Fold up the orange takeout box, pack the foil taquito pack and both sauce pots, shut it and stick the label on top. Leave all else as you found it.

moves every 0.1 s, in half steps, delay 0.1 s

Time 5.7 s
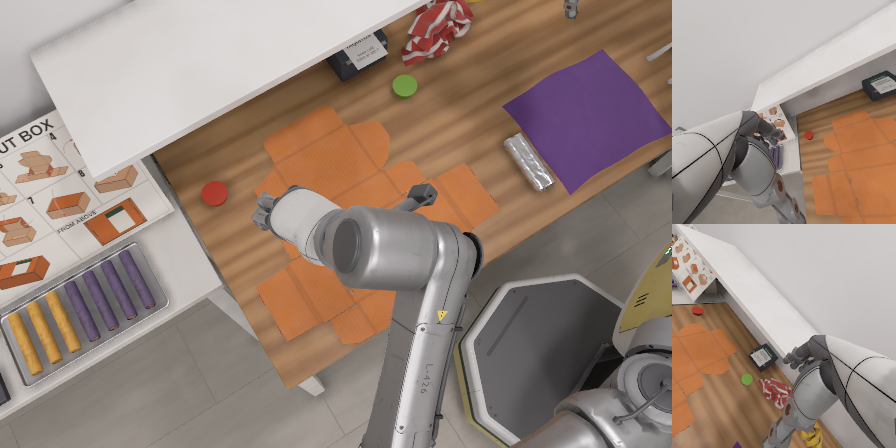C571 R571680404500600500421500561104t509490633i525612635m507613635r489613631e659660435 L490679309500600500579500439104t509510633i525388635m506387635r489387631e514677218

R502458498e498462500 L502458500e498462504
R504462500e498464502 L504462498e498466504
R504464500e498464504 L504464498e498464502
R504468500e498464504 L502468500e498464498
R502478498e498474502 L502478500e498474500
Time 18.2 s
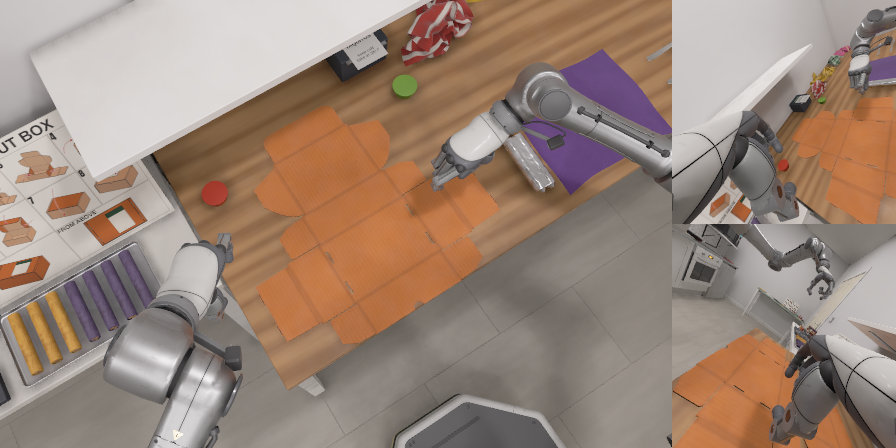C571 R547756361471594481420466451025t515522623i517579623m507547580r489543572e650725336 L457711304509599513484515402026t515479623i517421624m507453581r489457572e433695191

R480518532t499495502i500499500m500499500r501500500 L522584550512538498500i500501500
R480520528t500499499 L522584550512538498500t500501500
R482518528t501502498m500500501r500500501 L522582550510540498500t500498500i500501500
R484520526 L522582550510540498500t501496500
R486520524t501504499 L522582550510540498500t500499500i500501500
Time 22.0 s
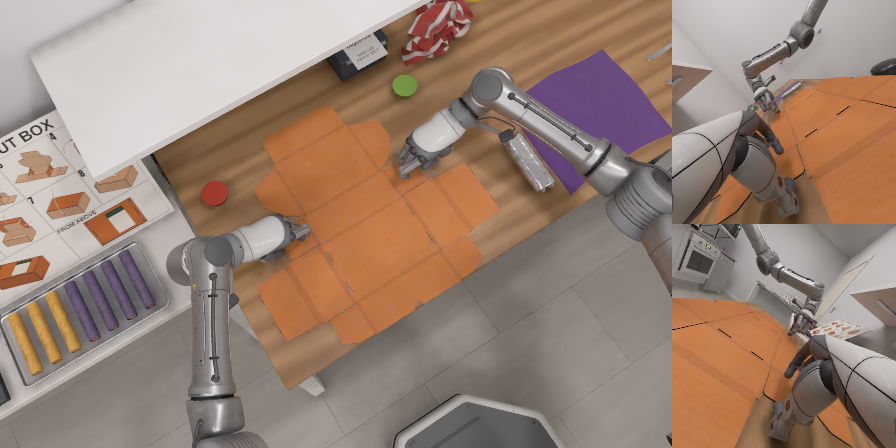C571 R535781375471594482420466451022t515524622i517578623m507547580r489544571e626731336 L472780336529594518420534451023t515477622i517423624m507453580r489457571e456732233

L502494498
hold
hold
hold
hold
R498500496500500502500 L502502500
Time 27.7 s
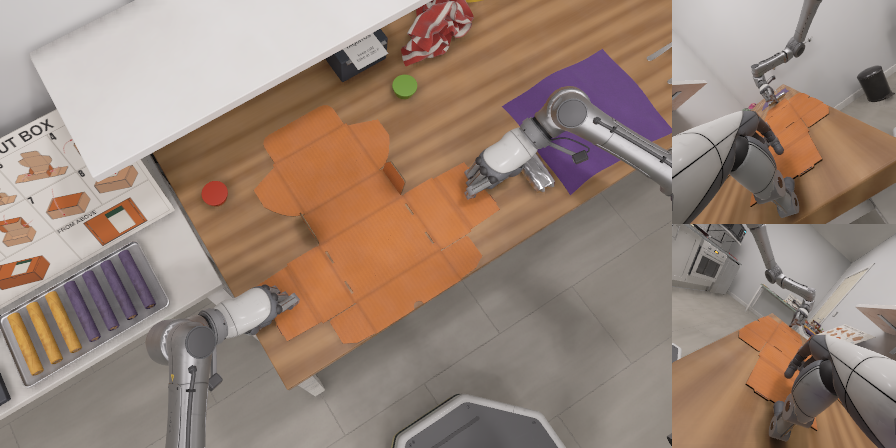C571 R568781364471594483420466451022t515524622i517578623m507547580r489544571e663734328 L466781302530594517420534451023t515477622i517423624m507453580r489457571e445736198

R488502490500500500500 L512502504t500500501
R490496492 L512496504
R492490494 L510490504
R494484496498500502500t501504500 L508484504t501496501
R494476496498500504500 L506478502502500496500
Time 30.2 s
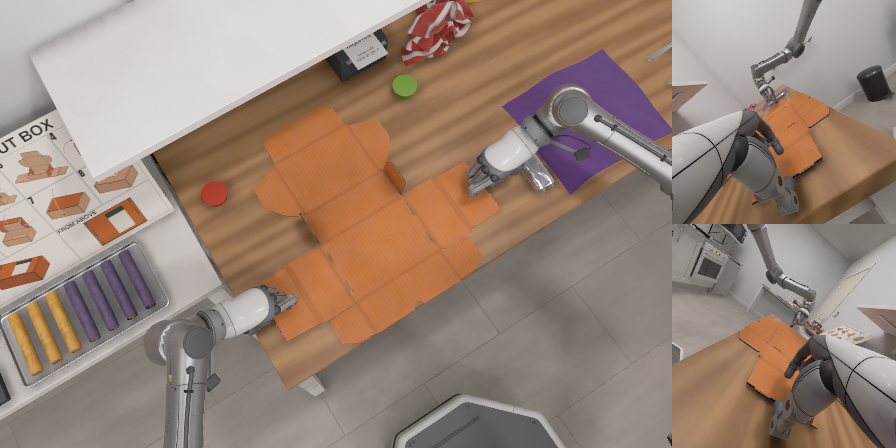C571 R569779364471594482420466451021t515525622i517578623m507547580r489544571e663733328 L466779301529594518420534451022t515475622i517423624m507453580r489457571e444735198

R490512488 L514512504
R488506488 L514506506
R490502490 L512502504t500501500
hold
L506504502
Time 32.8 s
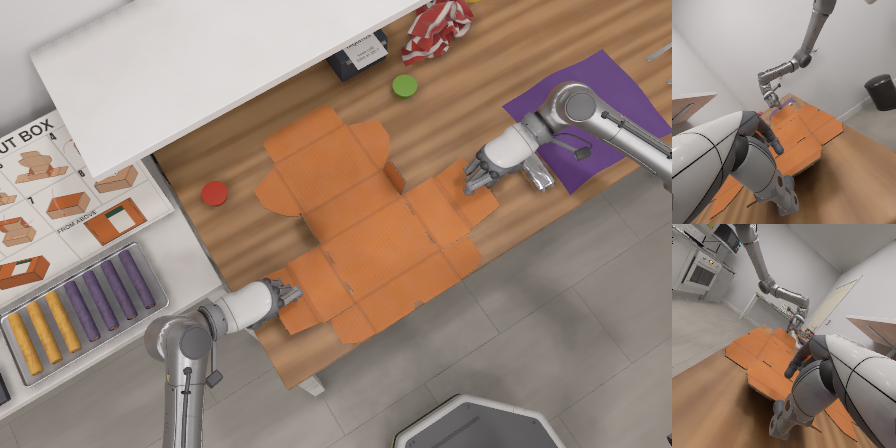C571 R565771362465591479422459452021t515525622i517578623m507547580r489544571e664732328 L470771304535591521422541453021t516475621i517423624m507453580r489457571e444735198

hold
R496498496498500502500t501505500 L504498500502500498500t501496501
R496494496 L506494500502500496500
R494492496498498504500 L506492502502500496500
R494492496 Lt501496500
R498500496 L504500500
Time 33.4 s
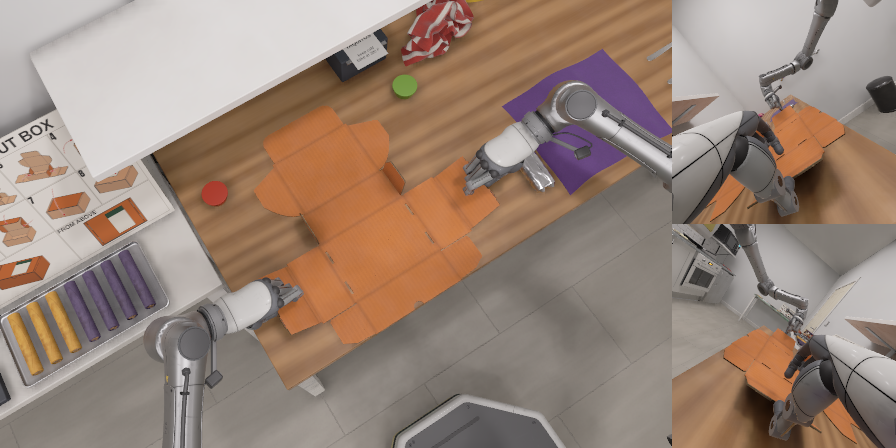C571 R564770362464590478423457452021t515524622i517578623m507547580r489544571e664733329 L470770304537590522423543453022t515476622i517423624m507453580r489457571e444735198

R502514500502500496500 L500514498498500504500
R506528502506500490500 L494528496496500510500e498494508
R510534504506500490500t501504499 L492534492494500510500
R512534504506500492500 L490534492494500508500
R514528506504500494500t501503500 L488528490496500506500
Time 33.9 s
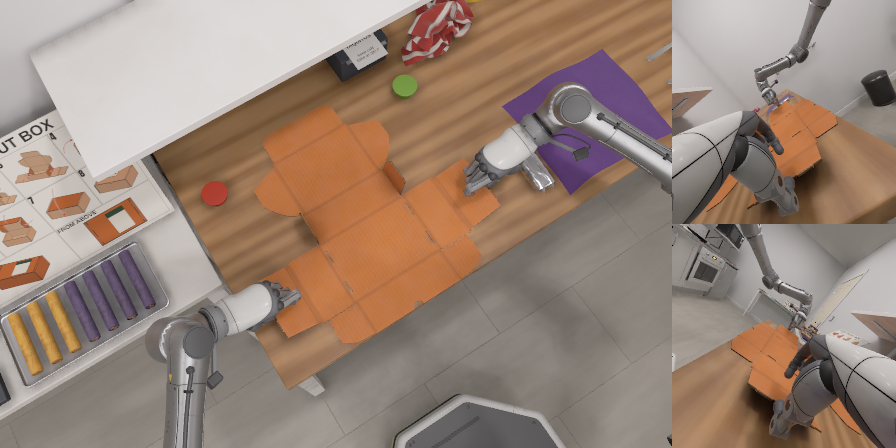C571 R566776363469593481421463451020t516526622i517578623m507547580r489544571e663733329 L468776303532593519421537452021t515475622i517423624m507453580r489457571e444734198

R514518506504500496500 L488518490498500506500t501498499
R510508502t500501500 L492508490
Rt500497500 L496500494t500503500
R502498498t499496500 Lt499504501
hold
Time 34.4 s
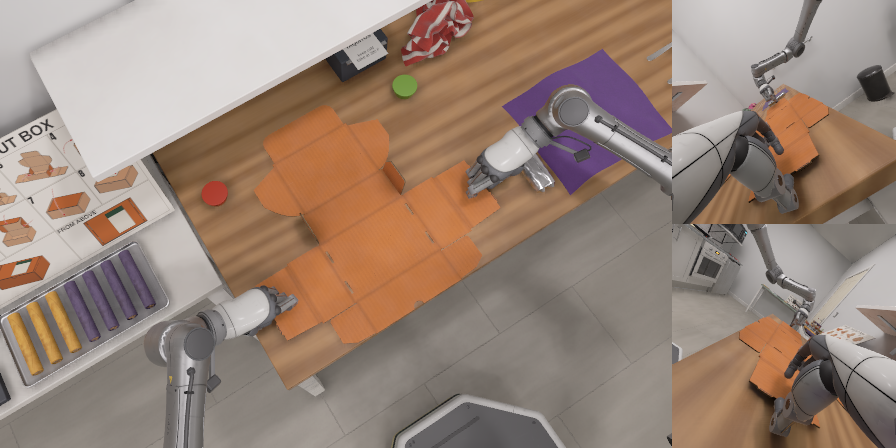C571 R569779364471594483420466451019t516527622i517578623m507547580r489544571e664733328 L466779301529594517420534451020t516474622i517423624m507453580r489457571e444734197

L502500500t500502500
R498498496 L508502502
R496496494 L512502502
L512502502
L510498502
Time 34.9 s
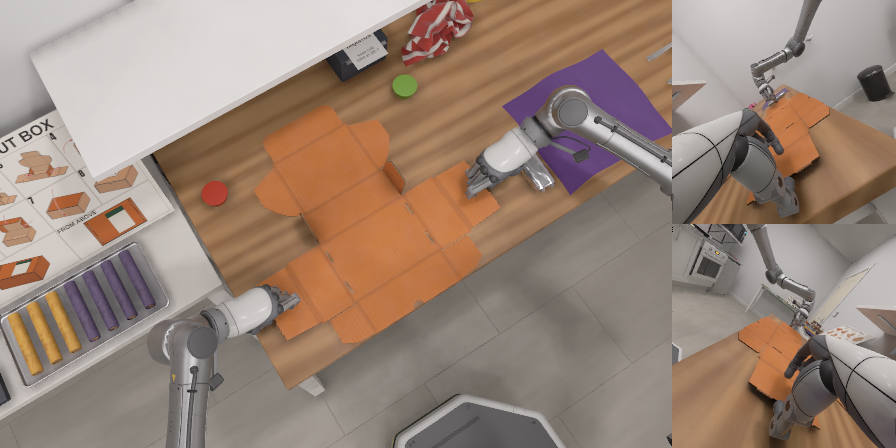C571 R568779364471594483420466451022t515524622i517578623m507547580r489544571e664733328 L467780302529594517420534451022t515476622i517423624m507453580r489457571e444735198

R496498494 L508494502
R494498492 L506490502
R494496494 L506486502
R494492494 L506480502
R494486494 L506476502t500498500
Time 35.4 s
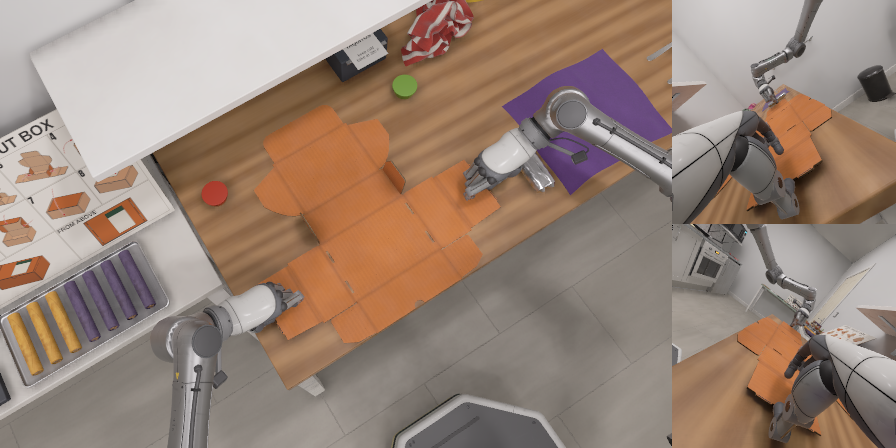C571 R567779363471594483420466451024t515522622i517578623m507547580r489544571e663734328 L469778303529594517420534451024t515478622i517423624m507453580r489457571e444735198

R494478494e496486510 L508474502
R490464492t501504500 L510470504t501496500
R486456490t501505499 L512468504
R486456490t501506499 L514468504t501495500
R486462488t501507499 L514466506t501494500
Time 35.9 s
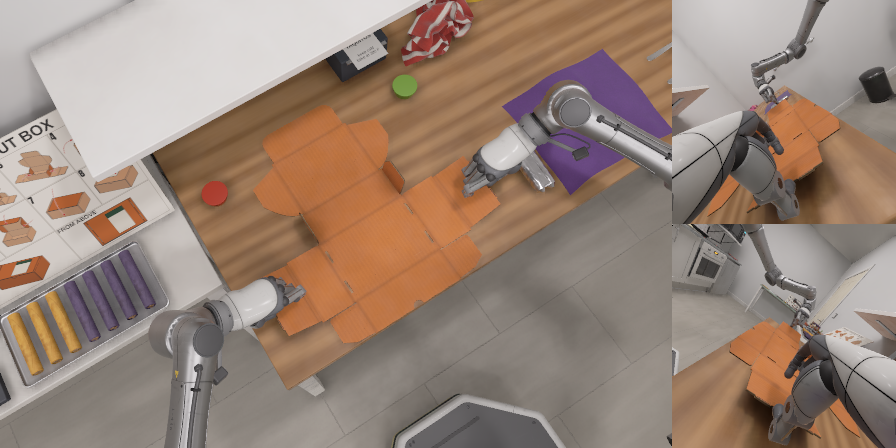C571 R565771362471594483420467451025t515520622i517578623m507547580r489544571e664730330 L470771304529594517420533451025t515479622i517423624m507453580r489457571e443732199

R486464488t501507499 L516466508
R484464488 L518464508t501494499
R482464486t501507499 L522466510t501494499
R480464486t500501500 L522464510
R480462484t500497501 L524462512t500502500
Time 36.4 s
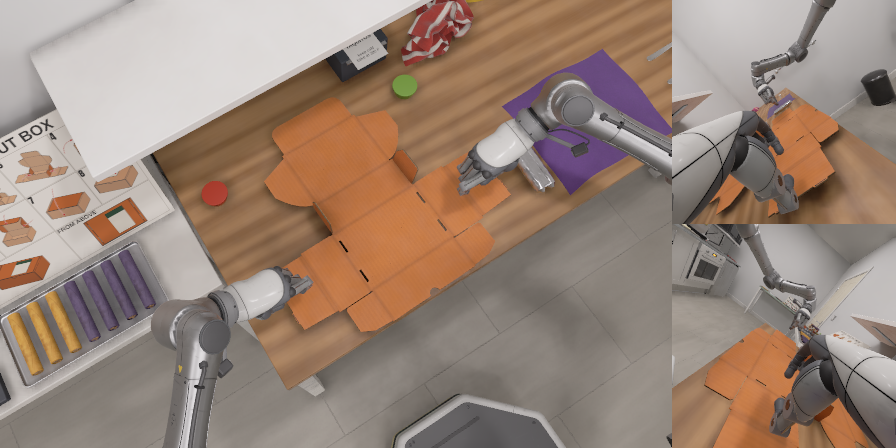C571 R560762359471594483420466451018t516528621i517578623m507547580r489544571e663727331 L475762307529594517420534451019t516472622i517423624m507453580r489457571e442729201

R476462484 L524462512e498484522
R474464482 L528466514t500503500e498484524
R472464480 L530466516t500502500
R470466478t500499500 L532468518
R466468476 L536468518
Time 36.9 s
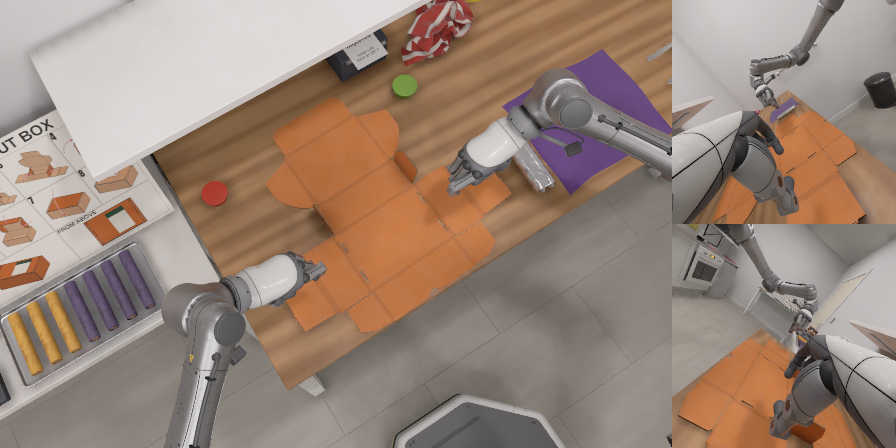C571 R554754355471594483420466451021t515525622i517578623m507547580r489544571e661725333 L481754310529594517420534451022t515476622i517423624m507453580r489457571e441726205

R464472476 L538472518
R472478482 L528478514
R500496498500500500500 L502496500
R526512512 L476512482
R542524522 L460524472
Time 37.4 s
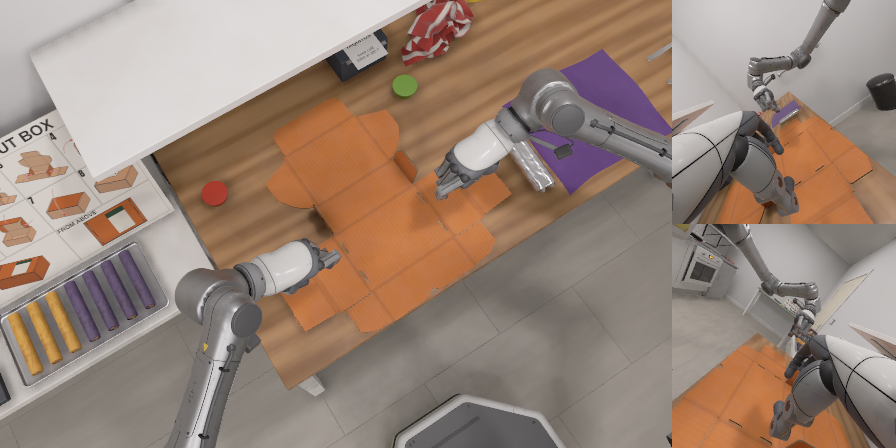C571 R549750352471594483420467451022t515524622i517578623m507547580r489544571e657723335 L486750313529594517420534451022t515476622i517423624m507453580r489457571e442724210

R546530524e518504492 L456530470
R546536526e516504492 L456536472
R544538526 L456538472
R542534522 L458534472
R540524508 L474524468
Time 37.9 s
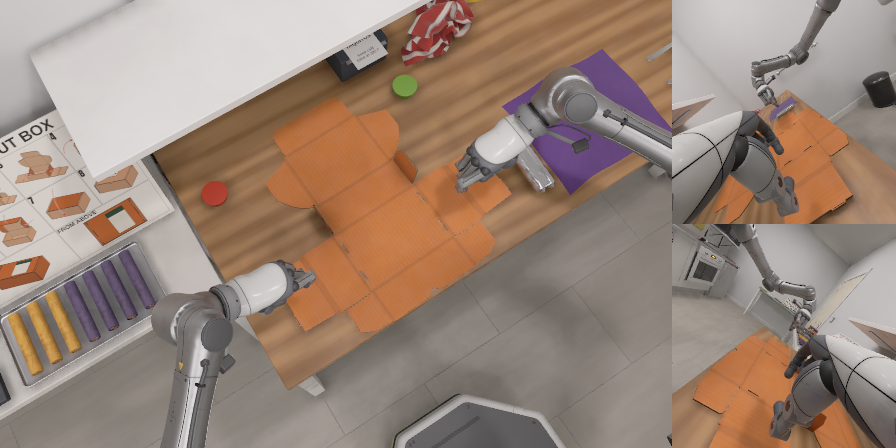C571 R560759359471594482420466451022t515524622i517578623m507547580r489544571e663725332 L475759306529594518420534451022t515476622i517423624m507453580r489457571e441727202

R538504464 L514504450
R532490424 L552490436e492494444
R523490406 L572490434e494494446
R509502412 L574502450
R486524426 L572524478
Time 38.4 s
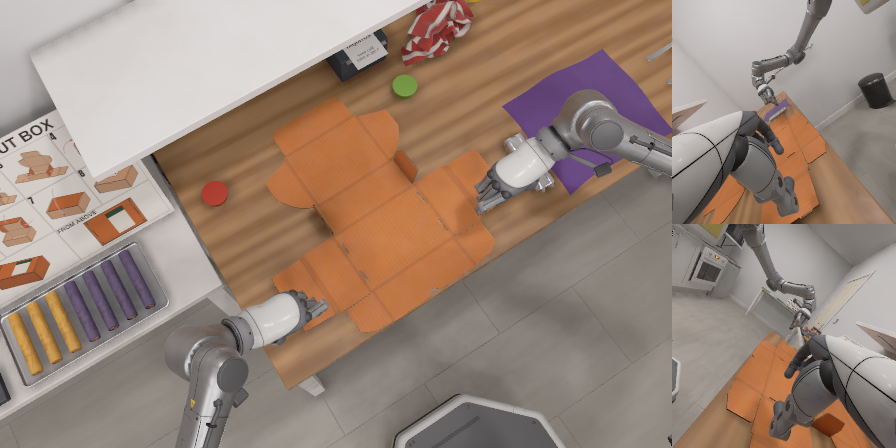C571 R568759346471594483420467451022t515524622i517578623m507547580r489544571e675725327 L483759293528594518420533451022t515476622i517423624m507453580r489457571e440726189

R470540440 L566542500
R468552454 L556554508
R476556468e484532494 L540556506
R488562478e486530492 L524560500
R496554488 L512556498
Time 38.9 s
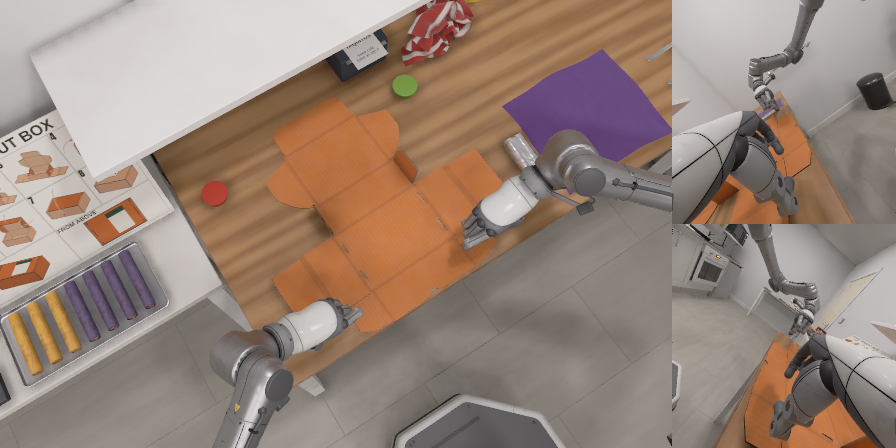C571 R562773333472594482420467451022t515524622i517578623m507547580r489544571e675732323 L497773293529594517420534451022t515476622i517423624m507453580r489457571e444736189

R500532494 L504532498
L502510498
hold
hold
R518498516500498500500 L494498502500502500500
R534502530500496500500 L490498506500504500500
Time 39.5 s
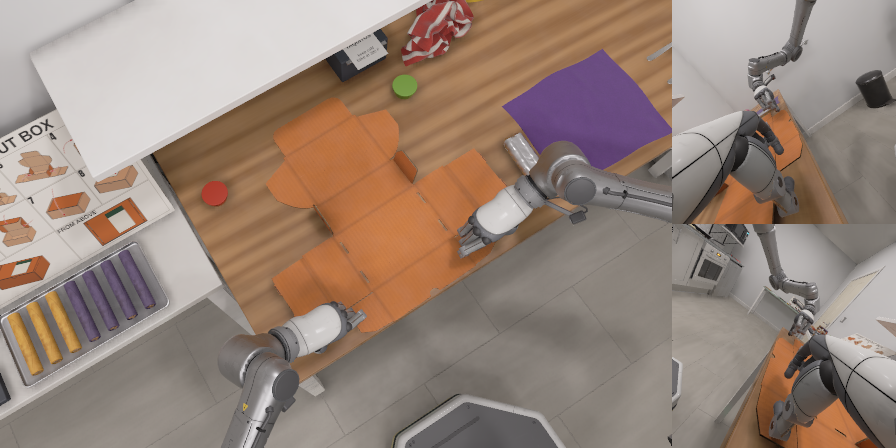C571 R562778333471594483420466451022t515524622i517578623m507547580r489544571e675735322 L497778293529594517420534451022t515476622i517423624m507453580r489457571e445738189

R536508534500494500500 L486498508500504500500
R524512524 L488498506500504500500
R504512508 L486498506500504500500
R488512492 L486498506500504500500
R476506484 L486498506500504500500
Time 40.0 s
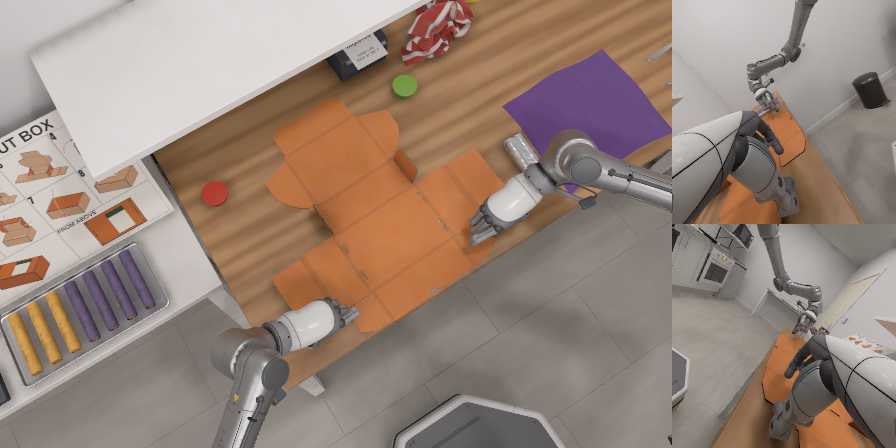C571 R568780339472594482422466448022t515524622i517578623m507547580r489544571e675734321 L494778295530594516418534454022t515476622i517423624m507453580r489457571e445737192

R474502480 L486498506
R472500480 L486498506500504500500
R470500478 L486498506
R470500478 L486498506500504500500
R470500478 L486498506500504500500
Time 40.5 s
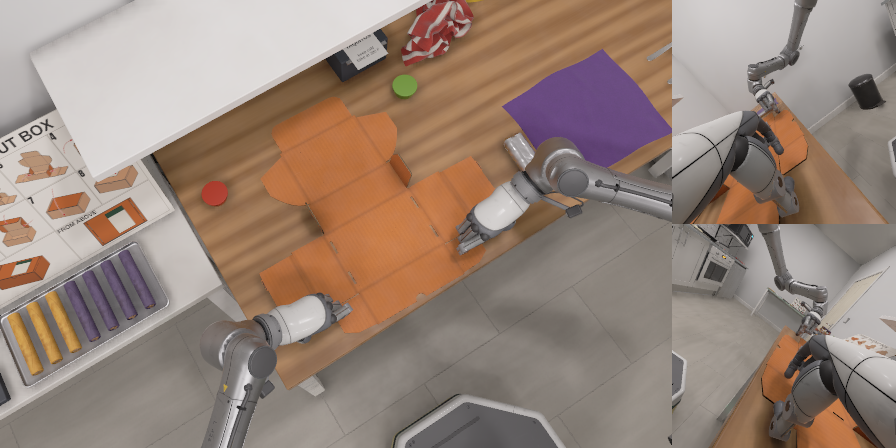C571 R561781335472594482421467448022t515524622i517578623m507547580r489544571e672736322 L490778297530594515417534456022t515476622i517423624m507453580r489457571e445737195

R470500478 L486498506
R472500478 L488498506500504500500
R482500486
L498498500
hold
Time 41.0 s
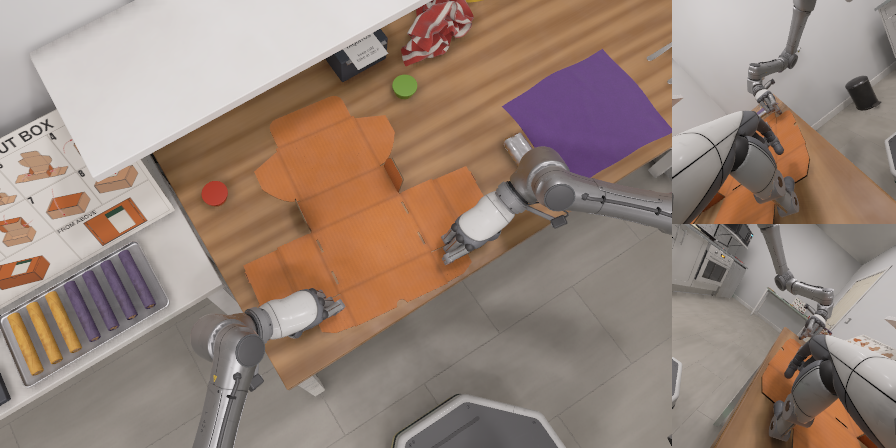C571 R554781331472594482421467448022t515524622i517578623m507547580r489544571e667739323 L487777299531594514415534459022t515476622i517423624m507453580r489457571e445737197

R502500498t500500501
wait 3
L500500500
hold
hold
Rt500499500
hold
R500500496500504500500 L502502500
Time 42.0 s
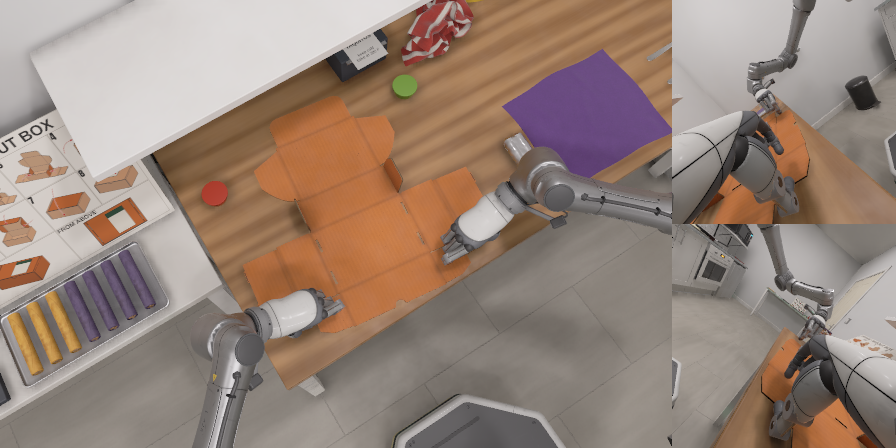C571 R554781331472594482421467448022t515524622i517578623m507547580r489544571e667739323 L487778299531594514415534459022t515476622i517423624m507453580r489457571e445737198

R498500496500512500500 L504510502502502502500
R498502494500520500500 L504516506500504502500
R498502494500524502500 L504516508500506500500
R496502494500520502500e514502492 L506512508
R494502494 L510506506
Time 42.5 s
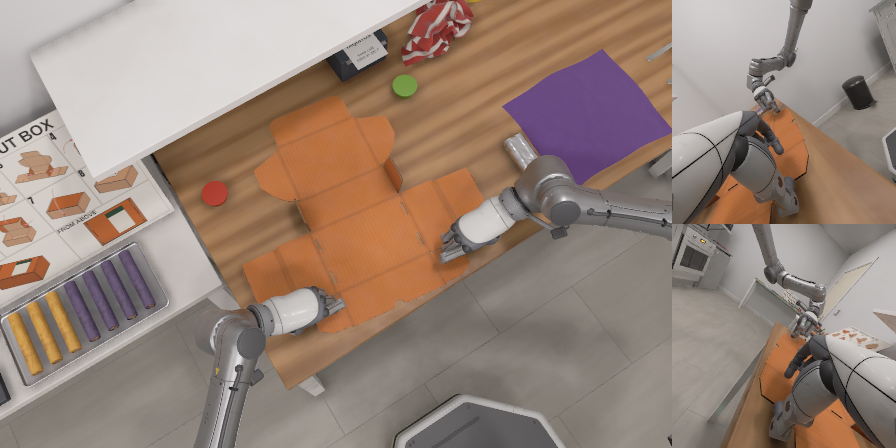C571 R554781330470594486415467459023t515523622i517578623m507547580r489544571e670739321 L488781301531594513414534462022t515476622i517423624m507453580r489457571e446738200

R494500494 L512502504t500500501
R494498496 L512498504
R496494496t501504500 L510494502t501497501
R496488496t501505500 L508490502t501495501
R496480496t501507500 L508482502t501493500
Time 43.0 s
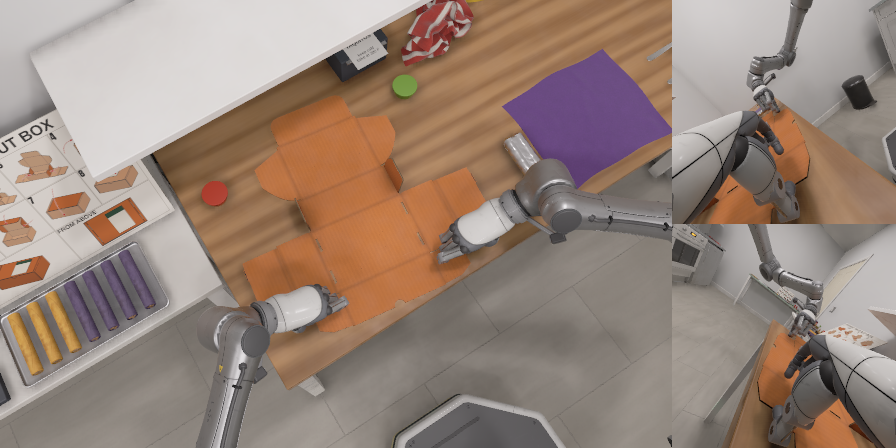C571 R553780330470594487414467461027t514519623i517578623m507547580r489544571e671739321 L489780301531594513414533461027t514481623i517423624m507453580r489457571e447738201

R494474494t502508499 L510476500t501492500
R490472492t502510499 L512470500t502490499e494486510
R486470490 L516470504t502489498
R482468490t502512498 L522470506t502488498
R476470488t503514498 L528472510t503486497
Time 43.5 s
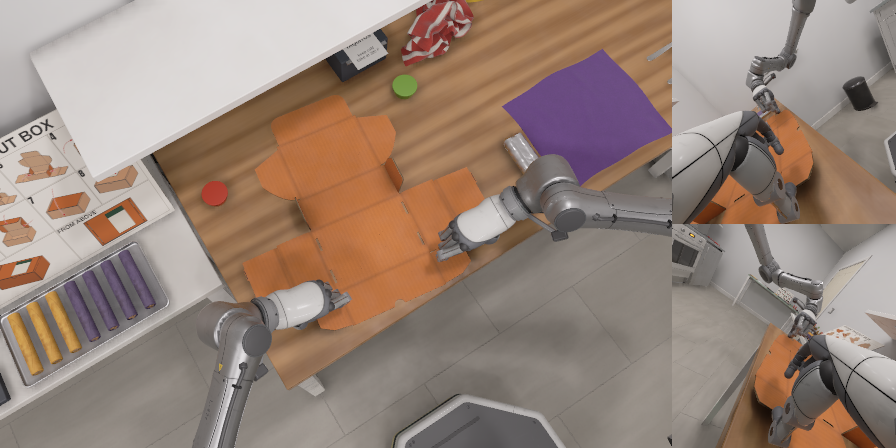C571 R551774329470594487414467461028t514518623i517578623m507547580r489544571e671737323 L490774302530594513414533461029t514483623i517423624m507453580r489457571e445735202

R470476484t503515498 L532476512t503485498
R466484482t503515498 L538484514t503484498
R464496480t503515499 L540496514t503485499
R464504478 L542506512
R468514478496500504500t501504503 L540514508502502492500
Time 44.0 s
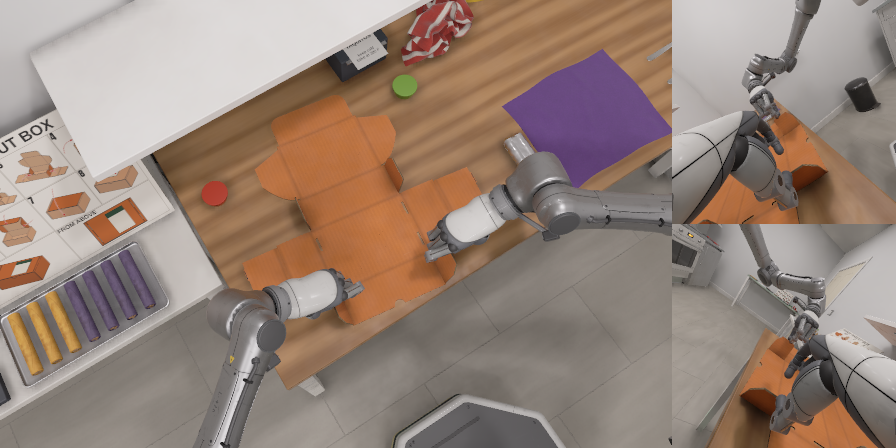C571 R543767326470594487414467461009t518537617i517578623m507547580r489544571e664736326 L498768306530594513414533462010t518464618i517423624m507453580r489457571e445734207

R470516482494500512500t499495505 L534516508506500486500t499503503
R472508484492500518500t499494503 L530508510508498484500t499504503
R474508484492500520500t499494502 L532508510508500482500t499505503
R476512486492502520500t499494501 L528512510510500482500t499506502
R480520490492502518500t499494500 L522520508510500482500t499506501
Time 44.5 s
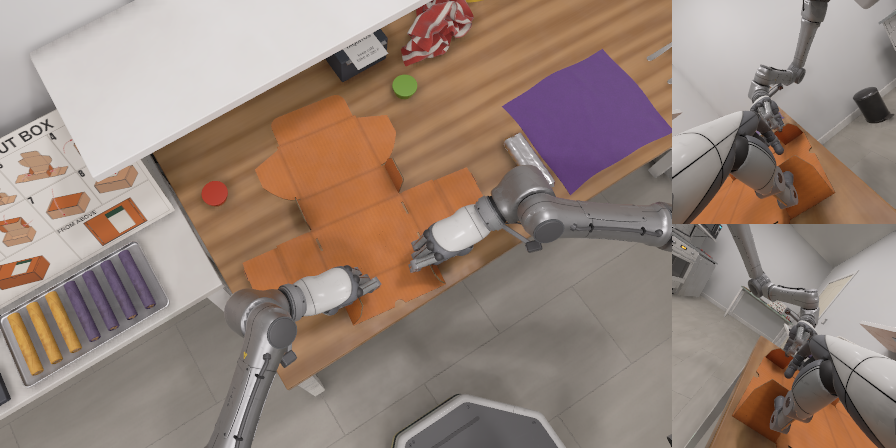C571 R536770322459589482419455463017t516529623i517578623m507547580r489544571e661743324 L506771309541589518418545464016t516470623i517423624m507453580r489457571e449740208

R486528492494500514500t499495500 L514528504506500486500t499505500
R490534494t499496500 L510534502504500492500t499505500
R494532494 L508532502
R498522496 L504522500
R506496500502500496500t500498500 L496496496498500504500t500503500
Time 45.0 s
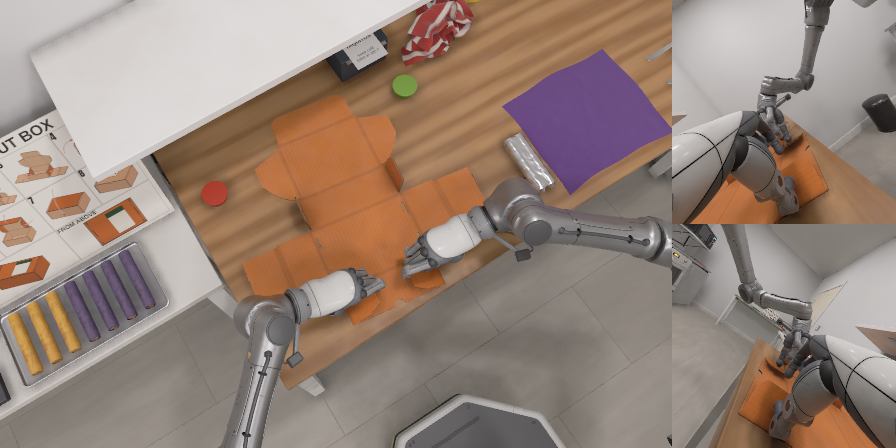C571 R533778321452585478422448465022t515524622i517578623m507547580r489544571e659750319 L509778310549585521422553466022t515475622i517423624m507453580r489457571e455748207

R514466504504500490500 L488468492494500510500e476464506
R528442512508500486500t500497500 L474444488494500516500
R546436518508500482500t500499500 L454434478492500518500t500501500
R560450530508500482500t500501500 L438450476492500516500t500499500
R562474548506500486500 L422474484494500514500
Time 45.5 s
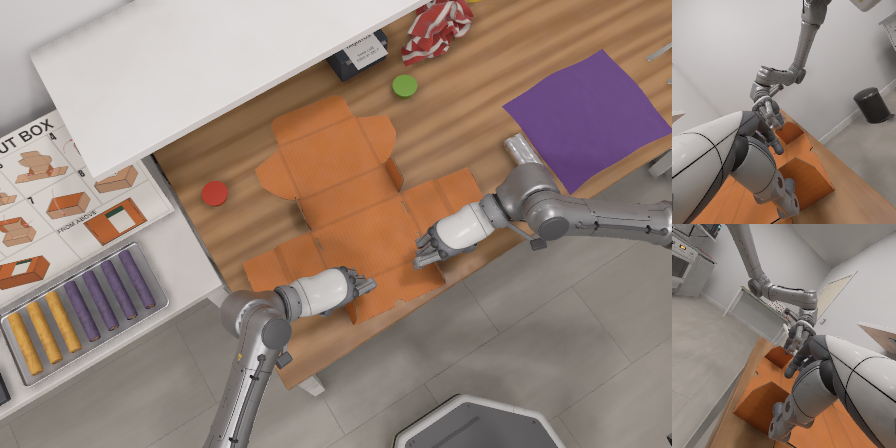C571 R542767325463592484416460462024t515522622i517578623m507547580r489544571e665738325 L499767306537591516417541463024t515478623i517423624m507453580r489457571e447736206

R562498562504500490500 L412498497496500512500t500498500
R560510572502500492500 L406508505496500508500
R558514578502500494500 L404514511496500506500
R558516582 L402516513
R554520582 L404520515
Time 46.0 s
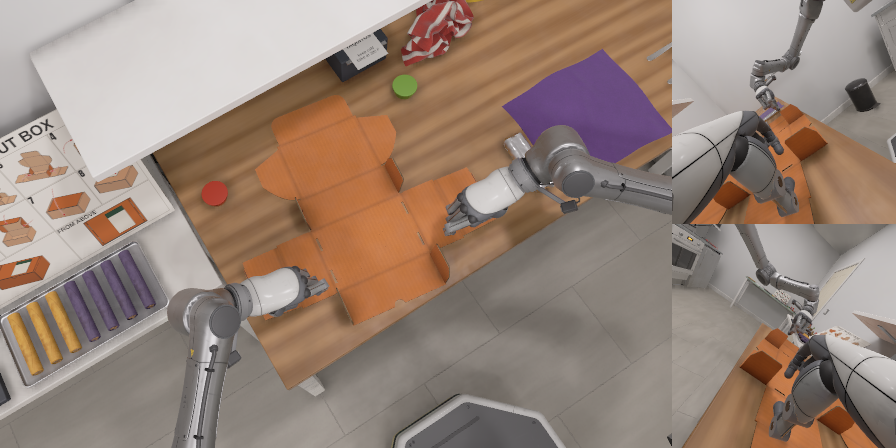C571 R556768342469594486414466462023t515523622i517578623m507547580r489544571e671732325 L478769307532594514414534462022t515476623i517423624m507453580r489457571e444732206

R550524578 L410524515
R542530566 L422532514
R530540550 L442540512
R516536530 L468536508
R506518512 L486518504
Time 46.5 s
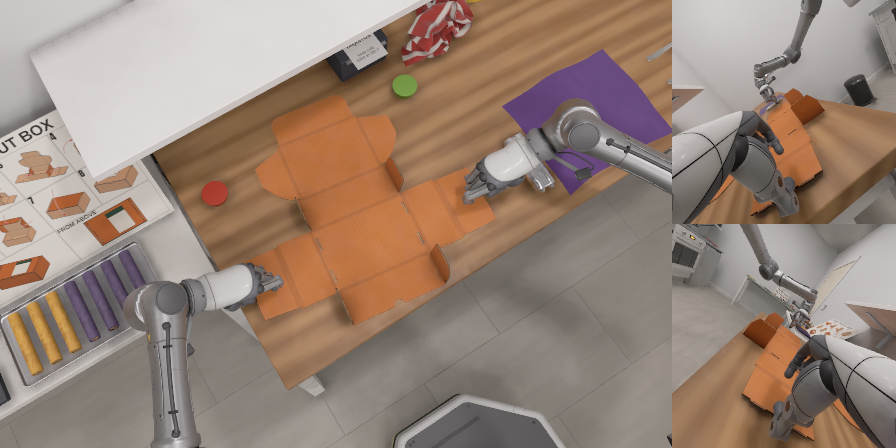C571 R566777359469594486414466462023t515523622i517578623m507547580r489544571e671733325 L458777311532594513414535462022t515476623i517423624m507453580r489457571e446731215

R502502500
hold
L502498496
hold
R500500498 L500500498
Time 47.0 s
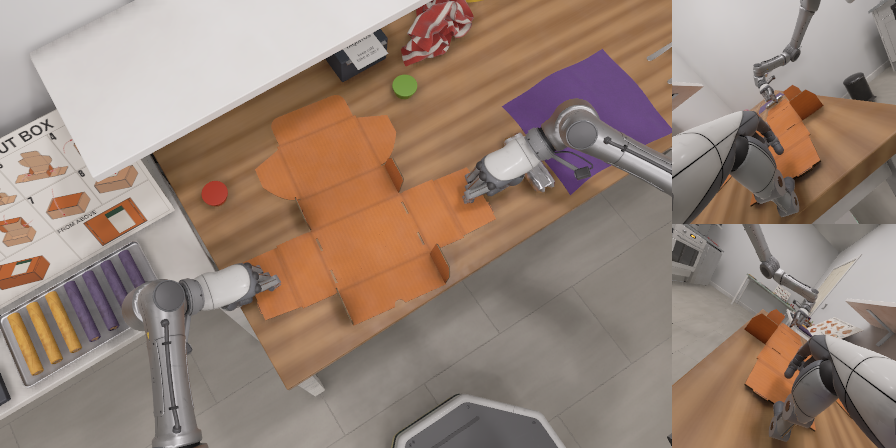C571 R567778360469594486414466462023t515523622i517578623m507547580r489544571e670734325 L457778311531594513414534462022t515476623i517423624m507453580r489457571e447731217

R500508494 L502510500500502500500e504496514
R500518490500502500500 L506518502
R496514490 L508514504500502500500
R492506492 L510504504
R490500494 L510502502
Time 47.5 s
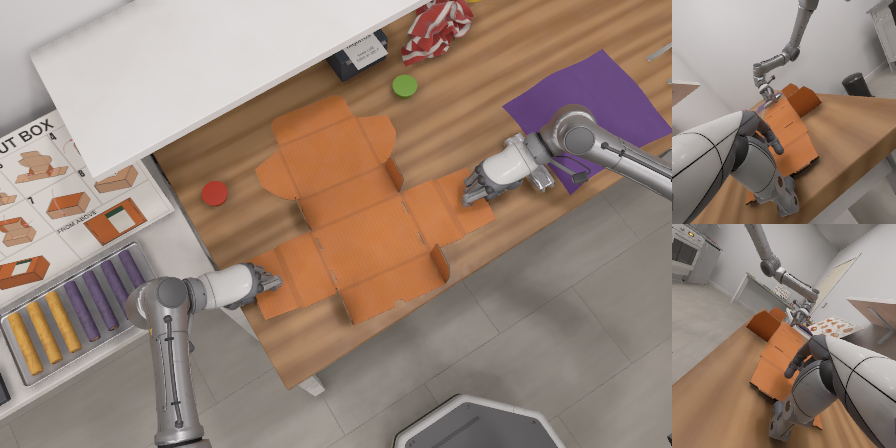C571 R566781359469594486414466462022t515524622i517578623m507547580r489544571e670735324 L458781312531594513414534463022t515476622i517423624m507453580r489457571e447731218

R492498494 L508500502t500501500
R494496496 L506498500
R496492496 L506494500
R498486496t501502500 L506488500t500499500
R496480496t501503500e498488508 L506480500
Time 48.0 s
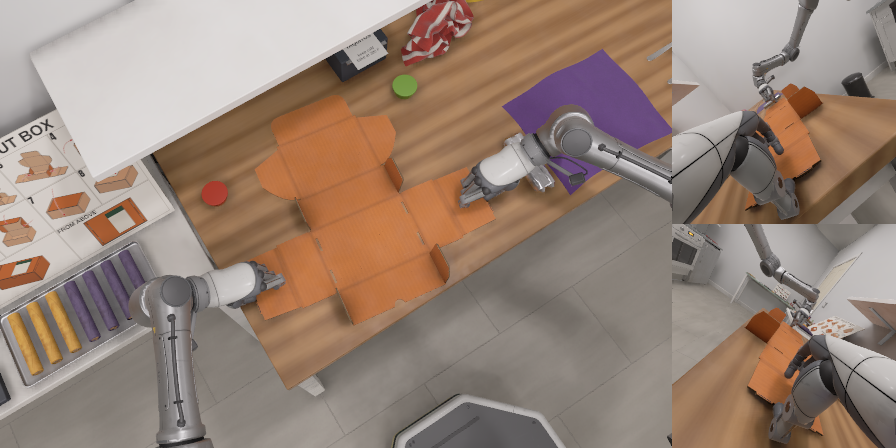C571 R565780358469594486414466462025t515521622i517578623m507547580r489544571e670735324 L459780312531594513414534463025t515479622i517423624m507453580r489457571e448731218

R496474496t501504499 L508472500t501497500
R494468494 L508466502t501496500
R492466494t501505499 L510466504t501495500
R488466494 L512466504
R488466494t501505500 L514466504t501494499
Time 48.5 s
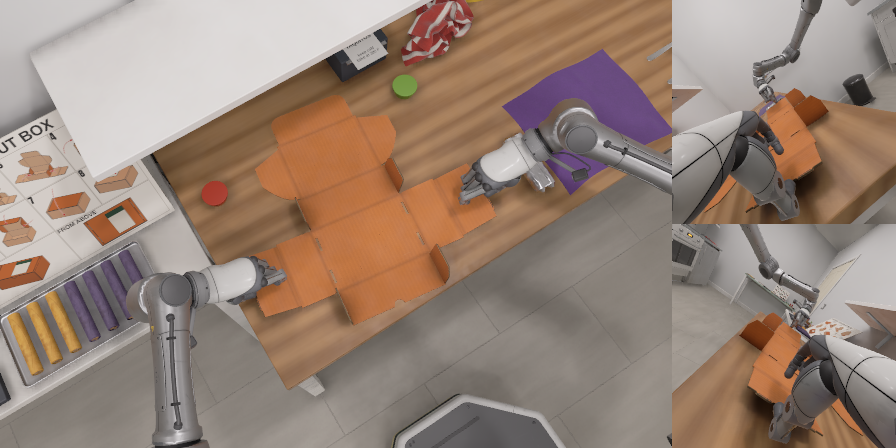C571 R564773358469594486414466462024t515522622i517578623m507547580r489544571e670732326 L461774313531594513414534463025t515479623i517423624m507453580r489457571e446729218

R486464492 L516464504t501494499
R484464490t501506500 L518464504t501493499
R484466490 L518466504
R490476492 L512478502
Lt501495500
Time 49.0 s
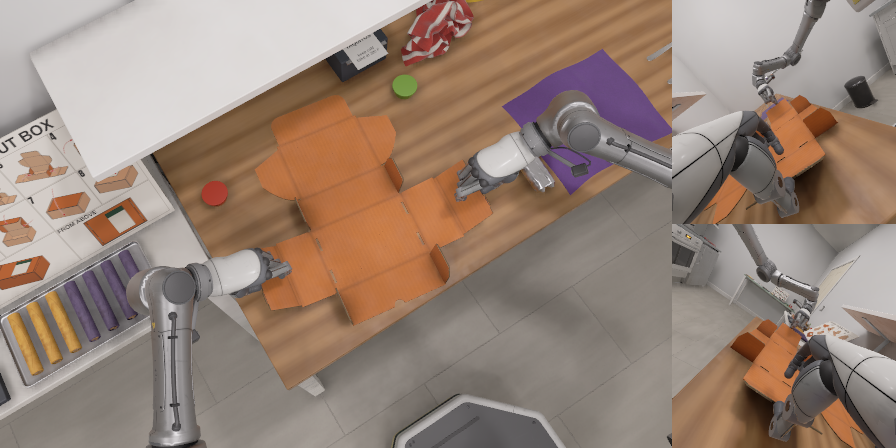C571 R560765356469594487414466462022t515524622i517578623m507547580r489544571e670729328 L464765314531594513413533463022t515476622i517423624m507453580r489457571e445727217

R498498498
L504498500
hold
hold
Lt500498500
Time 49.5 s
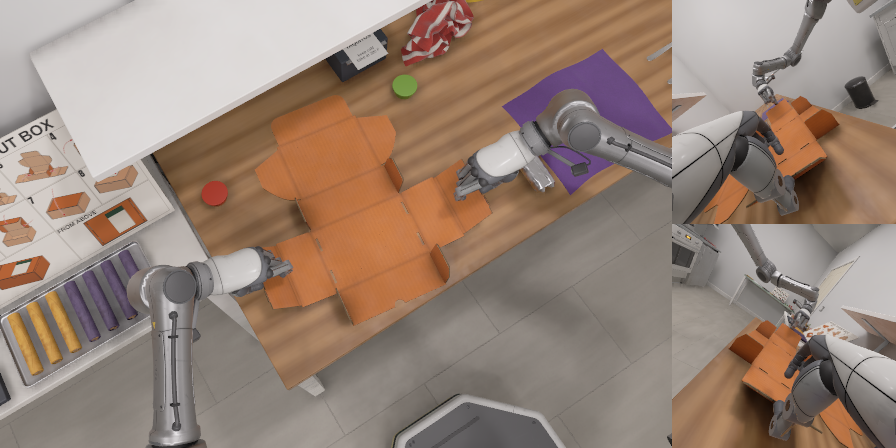C571 R560764356469594487414466462022t515524622i517578623m507547580r489544571e669728328 L464765315531594513414534463021t516474622i517423624m507453580r489457571e445726218

hold
R494492496 L506492500
R486478492 L514478504
R478468488t501503499 L522466508t500499500e498484510
R476464488 L526462510
R472462486 L528462510
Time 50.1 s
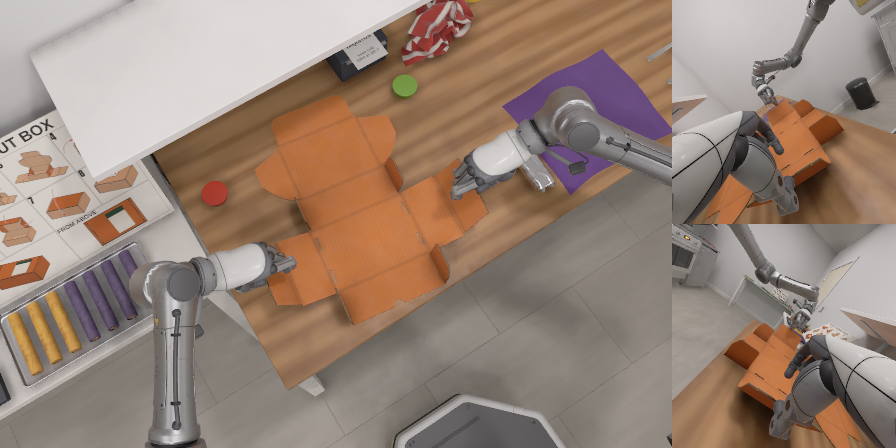C571 R557760355469594486414466462021t516525622i517578623m507547580r489544571e668727329 L467760316531594513414534463021t515475622i517423624m507453580r489457571e445725218

R470464486t500501500 L532464510t500499500
R466466484 L534466512
R464468482 L538468512
R462468480 L540470514t500499500
R462472480t500500501 L540472514
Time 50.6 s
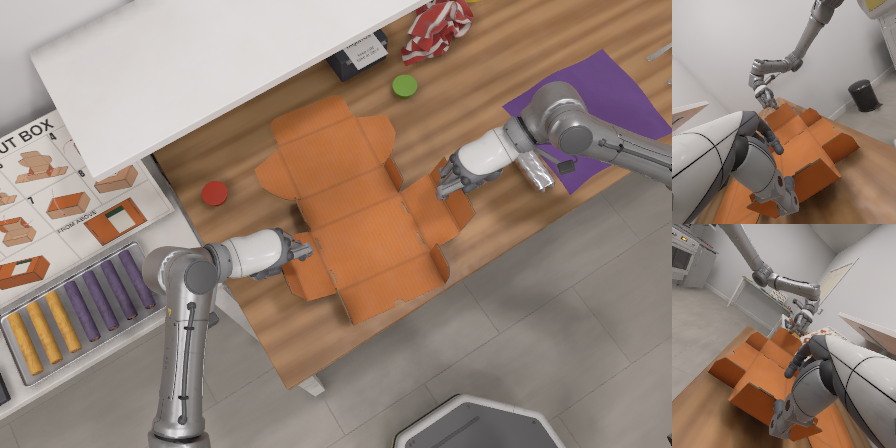C571 R549752352469594486414466462021t516525622i517578623m507547580r489544571e663725332 L475752319531594513413534463022t515475622i517423624m507453580r489457571e444722220

R468478482 L534478512
R476486486 L526484510
R494496496e492494506 L508496502t500500499
R518508506e510496498 L484508490
R540520516 L462520480
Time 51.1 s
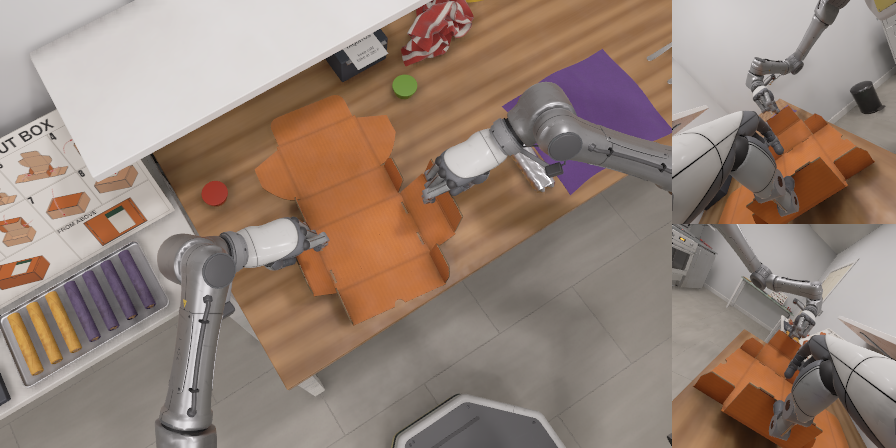C571 R543748349469594486414466462021t515524623i517578623m507547580r489544571e658723335 L481749322531594513414534463022t515476622i517423624m507453580r489457571e445721223

R550526518t500500499 L452526476
R552532520 L448534476t500500501
R554538520 L448540476e498506488
R552540520 L450540476e498504490
R550536520 L452536476
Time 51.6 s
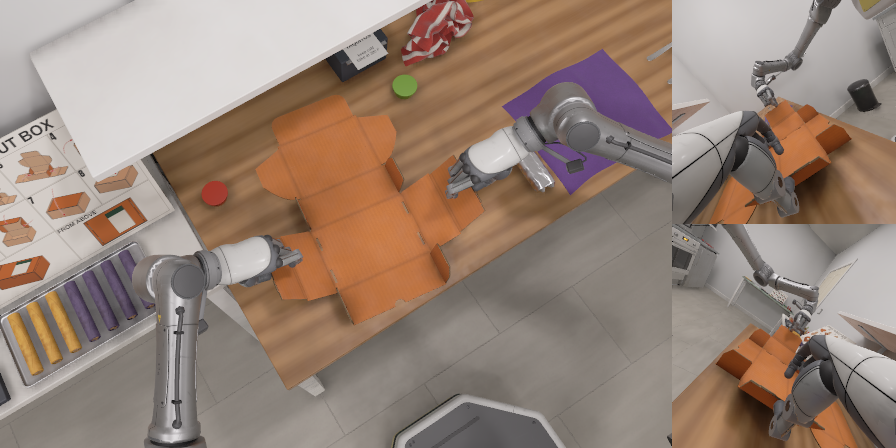C571 R556757354469594486414466463022t515524622i517578623m507547580r489544571e667725331 L468757316532594513414534463023t515476622i517423624m507453580r489457571e444723219

R526514502500500498500 L478518472
R490480476502500496500 L518492466
R456462452504500494500t500499500 L552472462500500502500
R438468444504500492500 L564472464500500504500
R432486442504500490500 L568482470498500504500
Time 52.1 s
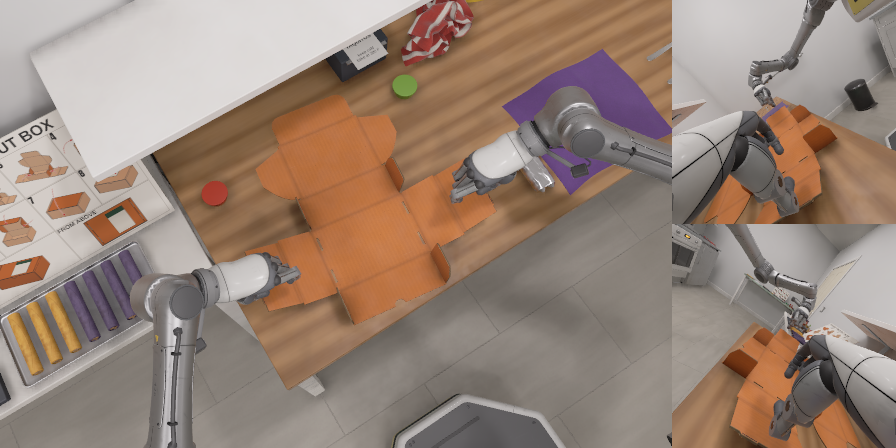C571 R555756350472595488413469462022t515524622i517578623m507547580r489544571e669724330 L470758309530594513413533463022t515476622i517423624m507453580r489457571e442724211

R430494444506500488500 L570492480498500504500
R446498456 L574498484496500506500e498500496
R472496474502500496500 L578502488496502506500e500498504
L580504490498502506500
L580504490498500506500
